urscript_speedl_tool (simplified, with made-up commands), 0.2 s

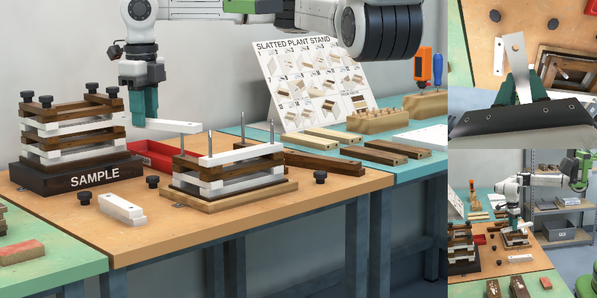R -171 292 1504, 0 100 0, 54 0 84, 29. Base. Camera 1280, -1 23 97, 100 3 0

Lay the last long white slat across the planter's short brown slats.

speedl(in_tool([-0.010, 0.030, -0.117, -0.01, 0.01, -0.72]), a=5)
rq_move(255)
set_base([0.000, 0.000, 0.00])
